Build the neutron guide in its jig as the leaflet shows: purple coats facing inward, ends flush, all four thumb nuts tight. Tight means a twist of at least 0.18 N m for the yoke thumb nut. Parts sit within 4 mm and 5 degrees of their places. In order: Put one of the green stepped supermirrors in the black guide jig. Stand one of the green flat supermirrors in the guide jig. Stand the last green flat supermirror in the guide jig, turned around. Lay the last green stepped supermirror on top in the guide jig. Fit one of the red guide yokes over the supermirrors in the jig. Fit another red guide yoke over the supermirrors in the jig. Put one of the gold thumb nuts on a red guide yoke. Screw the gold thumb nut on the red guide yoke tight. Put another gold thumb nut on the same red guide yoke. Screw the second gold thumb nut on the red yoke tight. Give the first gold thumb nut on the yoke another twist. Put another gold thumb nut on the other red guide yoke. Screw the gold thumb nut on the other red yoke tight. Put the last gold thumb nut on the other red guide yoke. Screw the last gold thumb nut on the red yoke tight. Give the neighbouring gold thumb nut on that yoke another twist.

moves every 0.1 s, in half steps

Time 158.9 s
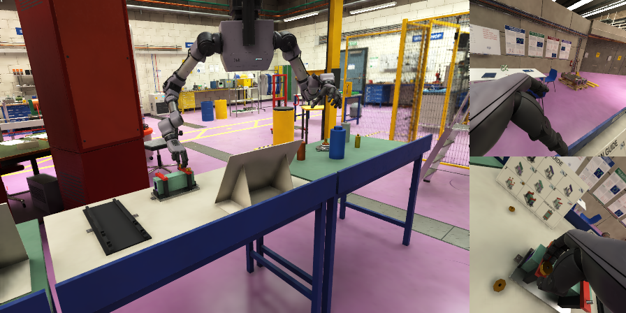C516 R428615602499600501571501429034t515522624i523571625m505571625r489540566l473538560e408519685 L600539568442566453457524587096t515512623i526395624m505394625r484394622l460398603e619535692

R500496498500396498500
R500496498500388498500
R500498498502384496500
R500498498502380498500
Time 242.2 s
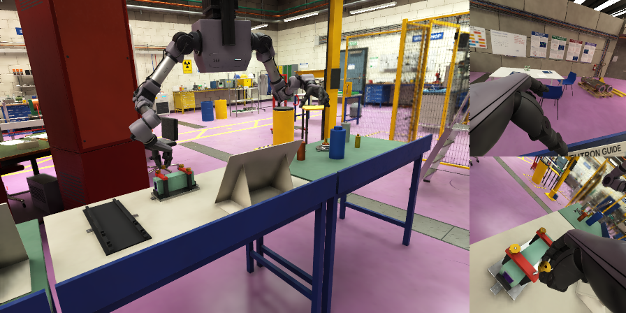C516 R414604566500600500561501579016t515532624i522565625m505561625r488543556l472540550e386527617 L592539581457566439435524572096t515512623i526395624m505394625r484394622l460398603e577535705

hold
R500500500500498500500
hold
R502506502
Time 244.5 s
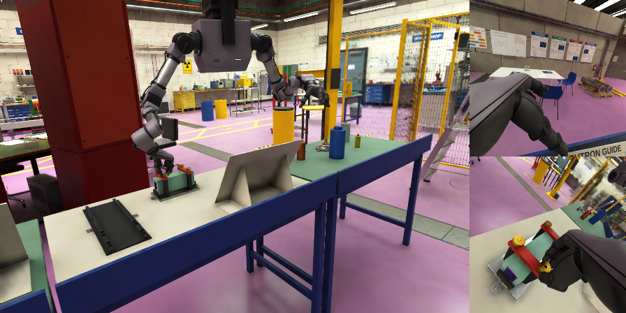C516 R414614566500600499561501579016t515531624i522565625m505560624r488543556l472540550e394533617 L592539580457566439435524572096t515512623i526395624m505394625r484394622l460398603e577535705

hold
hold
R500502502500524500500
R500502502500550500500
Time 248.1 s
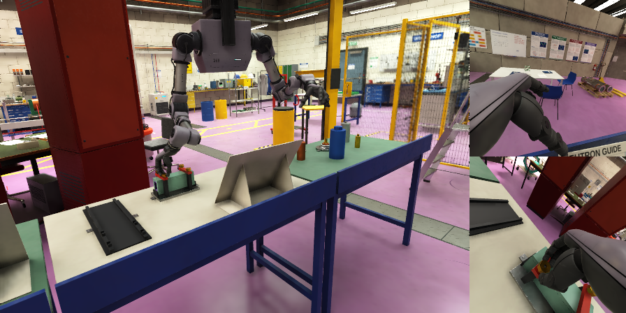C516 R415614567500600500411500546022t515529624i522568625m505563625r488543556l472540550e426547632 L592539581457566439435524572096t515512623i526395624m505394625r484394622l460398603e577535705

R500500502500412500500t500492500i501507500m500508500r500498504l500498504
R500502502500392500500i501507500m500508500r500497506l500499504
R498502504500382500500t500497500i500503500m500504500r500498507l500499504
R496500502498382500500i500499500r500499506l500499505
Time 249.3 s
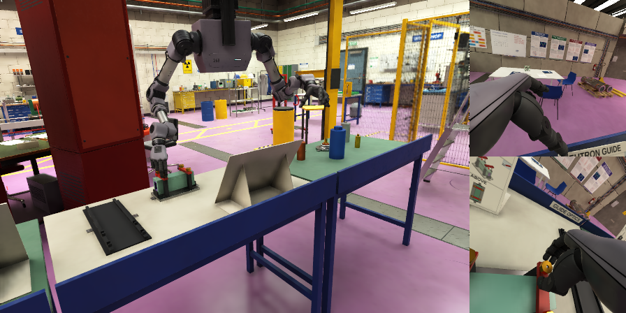C516 R414614568498600500528501404034t515523624i523571625m505571625r489540566l473538560e390526659 L592539581457566439435524572096t515512623i526395624m505394625r484394622l460398603e577535705

R498498498500418498500
R498498498500420498500
R498500498502420498500
R500500498502418498500
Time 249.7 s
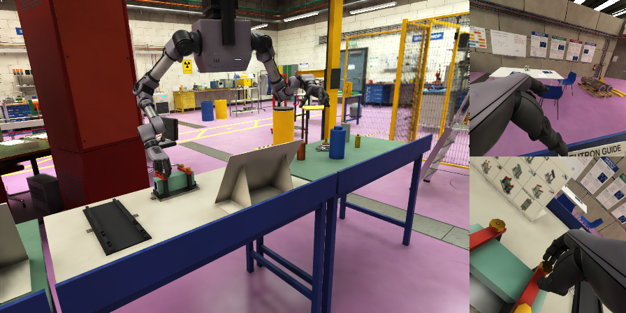C516 R414615567498600499575501434034t515523624i523571625m505571625r489540566l473538560e377519646 L592539581457566439435524572096t515512623i526395624m505394625r484394622l460398603e577535705

R500498496504412498500
R502496496504406498500
R504496496502396498500
R504496498502388498500
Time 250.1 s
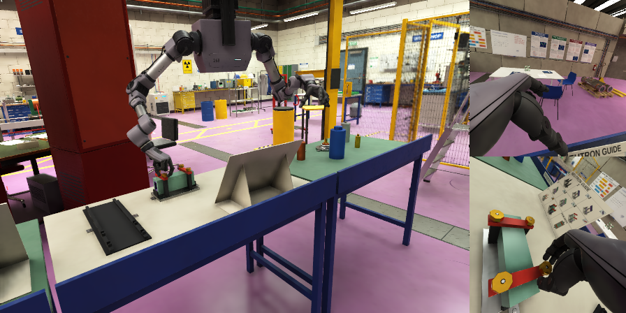C516 R414614567499600498600501497034t515523624i523571625m505571625r489540566l473538560e374518631 L592539581457566439435524572096t515512623i526395624m505394625r484394622l460398603e577535705

R502496498504382498500
R502498498504384500500
R502498498504380500500
R504500500504384502500
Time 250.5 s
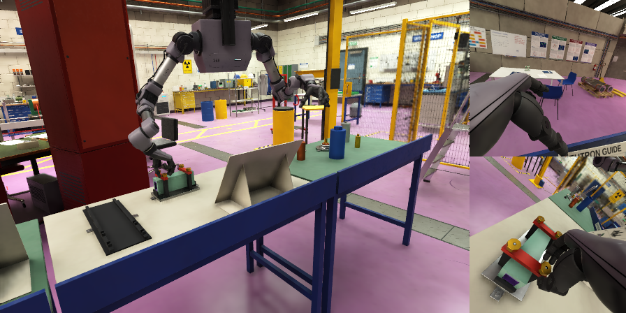C516 R414614566501600498570501572034t515523624i523571625m505571625r489540566l473538560e388530620 L592539580457566439435524572096t515512623i526395624m505394625r484394622l460398603e577535705

R504498498504402502500
R502498500504422502500i500499500m500499500
R500498502502444502500t500504500i500496500m500496500
R498498506502462504500
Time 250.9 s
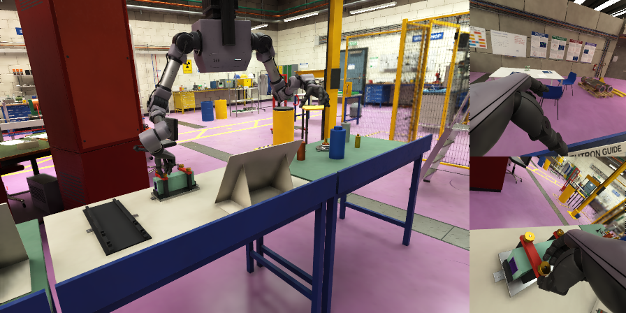C516 R415614567501600499526501597029t515525624i522569625m505569625r489540566l473538560e402538616 L592539580457566439435524572096t515512623i526395624m505394625r484394622l460398603e577535705

R498498506502476502500t500504500i500496500m500496500
R500498502502486502500t500499500i500496500m500496500
R500500500500494502500i500496500m500496500
Ri500496500m500496500
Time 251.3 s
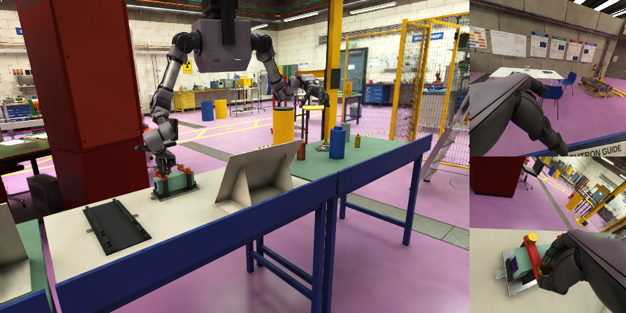C516 R414614567500600500517500599025t514524624i522564625m505564625r489540566l473538560e406540616 L592539581457566439435524572096t515512623i526395624m505394625r484394622l460398603e577535705

R500500500500500500500i500496500m500496500
Ri500496500m500496500
R500500500500504500500i500501500m500496500
R500500500500524500500i500501500m500495500
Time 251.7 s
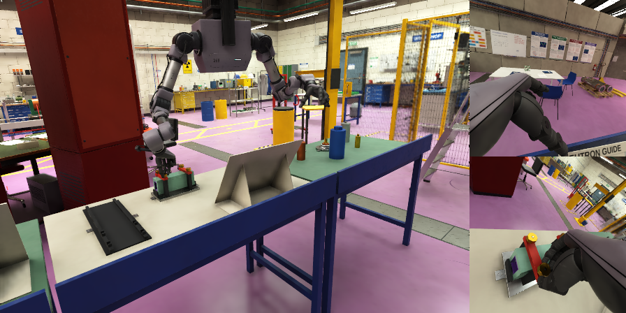C516 R415614567500600500519500598023t514524624i522563625m505560625r489540566l473538560e405540617 L592539581457566439435524572096t515512623i526395624m505394625r484394622l460398603e577535705

R500500500500548500500t501508499i500495499m500497499
R498500500500576500500t502522494i499488496m500492495r500500498l500500498
R498500500498598500500t504534488i499483494m500486492r500500497
R498498500500610500500t505536486i499482493m500484492r500500497l500500497
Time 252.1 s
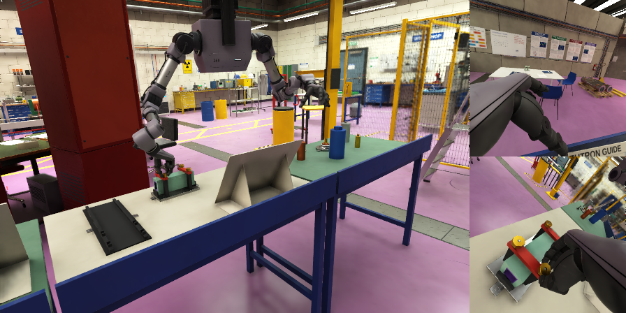C516 R415614567499600499568501573018t512527624i522561625m505559625r489540563l473538558e394534618 L592539580457566439435524572096t515512623i526395624m505394625r484394622l460398603e577535705

R498498502500614498500i498481493m500484492r500500497
R498498504500616498500t507535486r500500497l500500498
R498498506498612498500t508534486r500500497l500500498
R498500506498612498500r500501497l500500498
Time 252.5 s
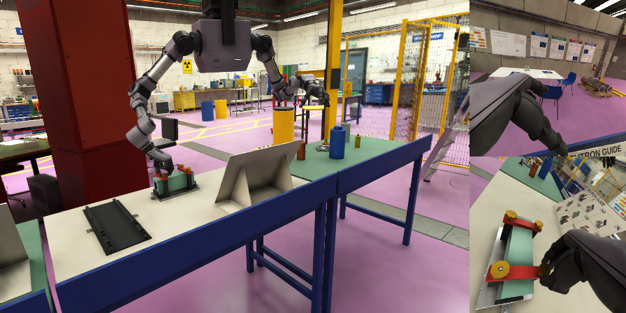C516 R415614566499600500600501503017t511528624i522561625m505558625r489540560l473538555e378521626 L592539580456566439435524572096t515512623i526395624m505394625r484394622l460398603e578535705

R498500506500612498500
R500500508500606498500t509534486i498480492r500501498l500501498
R500500508498598500500
R502500508498590500500
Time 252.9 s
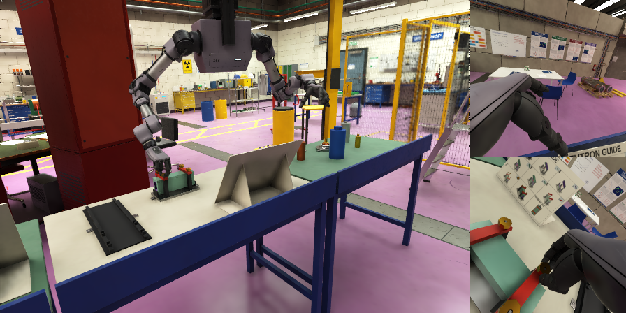C516 R414614566499600500577501436017t513528624i522561626m505558625r488541557l473539553e374517640 L592539580457566439435524572096t515512623i526395624m505394625r484394622l460398603e577535705

R504500508498586498500r500501499l500501498
R504500508498584498500
R506500508498584500500
R506500508500584500500
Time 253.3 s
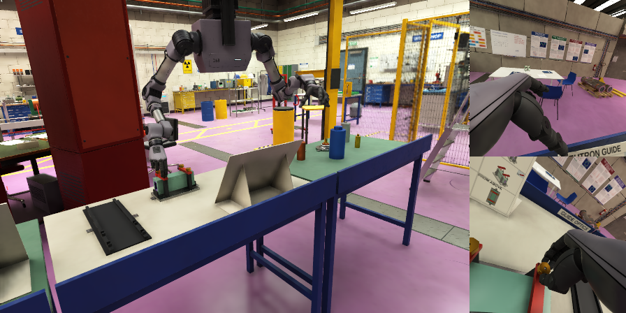C516 R414614566500600500529500404017t513529624i522562626m505559625r488542556l472539551e385524655 L592539580457566439435524572096t515512623i526395624m505394625r484394622l460398603e577535705

R508500506500590500500
R508500506500600500500t506533486i498480492r500501499l500501500
R508500504498610502500
R508500502498612502500
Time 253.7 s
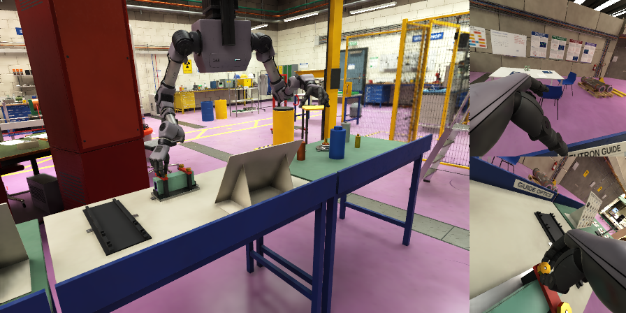C516 R414614567499600500460500408016t511529623i522562626m505559625r488543556l472540551e401533662 L592539580457566439435524572096t515512623i526395624m505394625r484394622l460398603e577535705

R508500502498614500500
R508498500500614500500
R506498500500612500500
R506498498500610500500
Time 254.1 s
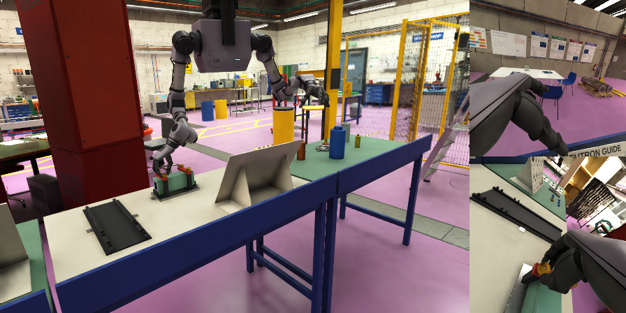C516 R414614567500600499407500463016t511530623i522562626m505559625r488543556l472540551e418542655 L592539581457566439435524572096t515512623i526395624m505394625r484394622l460398603e577535705

R506498498500612500500
R506498498500614500500
R504498496502608500500
R504498496502594500500t508532487i498478491
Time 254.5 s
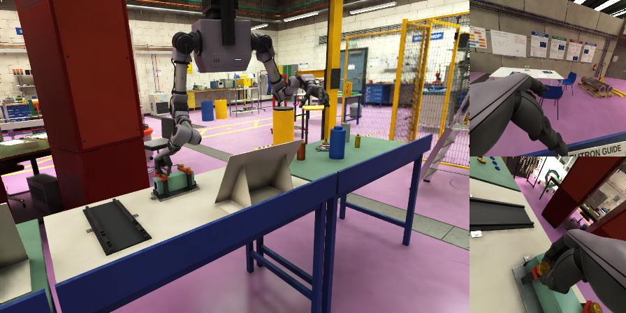C516 R414614567500600499407500538015t512530623i522562626m505558625r488543556l472540551e425547638 L592539581457566439435524572096t515512623i526395624m505394625r484394622l460398603e577535705

R502498496502572500500t505522493i499486495m500490495
R502498496500546500500t501505499i500497499m500498499
R500498496500524500500t499500500i500501500m500501500
R500498496500504500500
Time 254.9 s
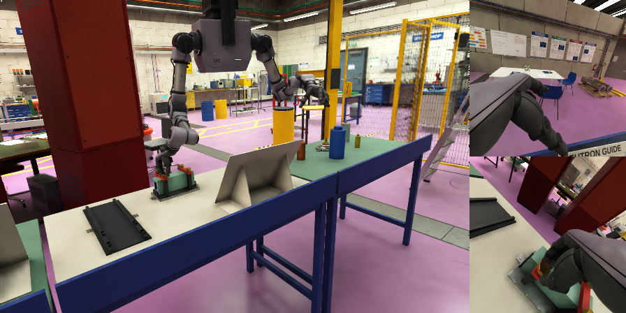C516 R414614567499600499422500562020t511528624i522564626m505561626r488543556l472540551e425547630 L592539581457566439435524572096t515512623i526395624m505394625r484394622l460398603e577535705

R500498498502484500500t500500499i500501500m500500499
R500500498500462500500t501500499
R500500498500440500500t501497499i500503499m500502499
R502500498500414500500t502493500i501507499m500508499r500498504l500499503
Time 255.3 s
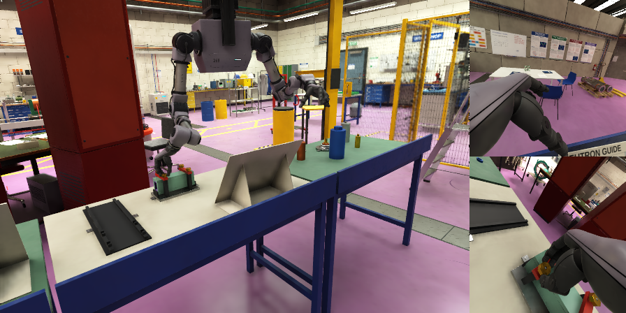C516 R414614567500600500406500535024t512526623i522566626m505563625r488543556l472540551e426547635 L592539581457566439435524572096t515512623i526395624m505394625r484394622l460398603e577535705

R502500500500392500500t503493501m500511500r500497506l500499504
R500500502500382500500t503497501i500504500m500510500r500497507l500499504
R500500502500382500500t502501501m500503501r500499506l500499504
R500500500498384500500i500499500m500499501r500500504l500499504
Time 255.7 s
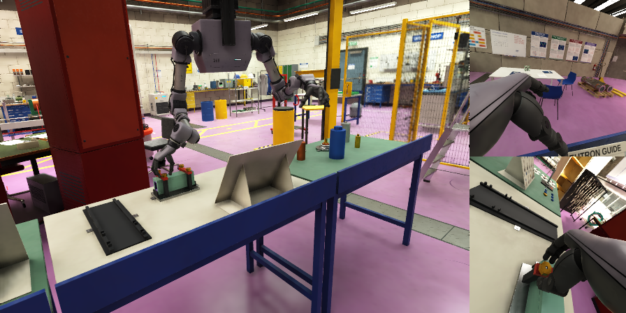C516 R415614567499600501410500456035t515522624i523572625m505573625r489540564l473539557e421544652 L592539581457566439435524572096t515512623i526395624m505394625r484394622l460398603e577535705

R500500500498382500500i500499500l500499503
R500500502498384498500r500500501l500499502
R502498502500382498500r500500501
R500498502500382498500
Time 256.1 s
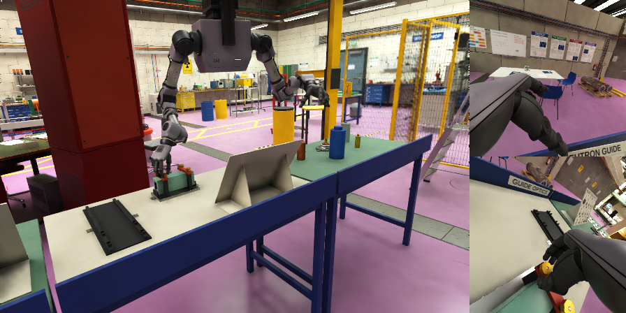C516 R415614567498600501473500404033t515523624i523571625m505571626r489540566l473538559e404534662 L592539581456566439435524572096t515512623i526395624m505394625r484394622l460398603e577535705

R500500502500388496500
R498498500500400496500
R500498500500410498500
R500500500500416498500
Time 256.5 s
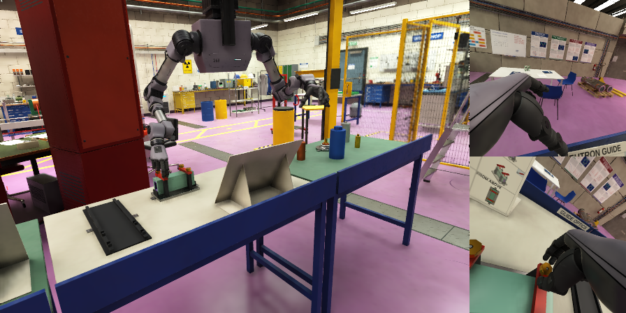C516 R415614567498600500541500409033t515523624i523571625m505571626r489540566l473538559e387525657 L592539581457566439435524572096t515512623i526395624m505394625r484394622l460398603e577535705

R500500500502416498500
R498500500502416498500
R498498500502412498500
R500498502504408498500
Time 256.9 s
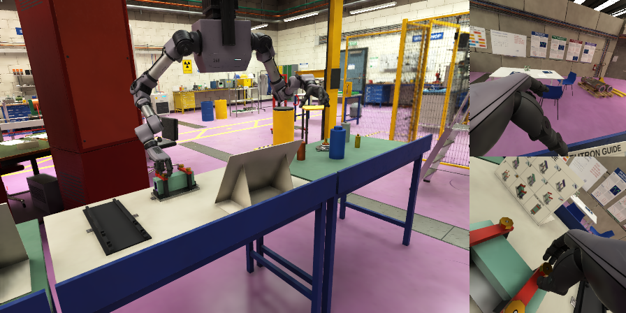C516 R414614567498600499585501448033t515523624i523571625m505571626r489540566l473538559e375517642 L592539581457566439435524572096t515512623i526395624m505394625r484394622l460398603e577535705

R502496500504400498500
R502496500504392498500
R502496500504384498500
R500498500504382498500
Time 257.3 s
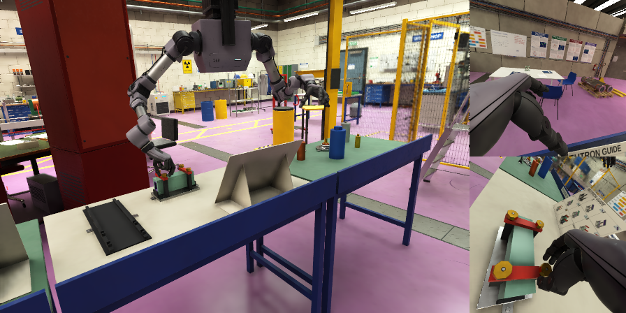C516 R414614567499600498598502522033t515523624i523571625m505571626r489540566l473538559e377520627 L592539580457566439435524572096t515512623i526395624m505394625r484394622l460398603e577535705

R502500500504382498500
R500500500504384500500
R500498500504388502500
R500498500504404502500
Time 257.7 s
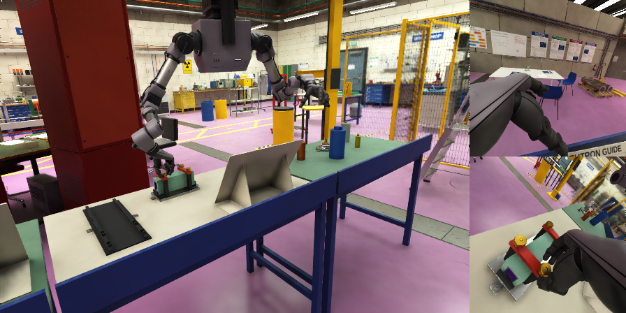C516 R414614567501600498553501585033t515523624i523571625m505571626r489540566l473538559e393533618 L592539580457566439435524572096t515512623i526395624m505394625r484394622l460398603e577535705

R502498500504426504500t500502500i500498500m500497499
R502500502504448504500t500504500i500495500m500494499
R502500502502466502500t500504500
R498500500502478502500t500504500i500495500m500496500
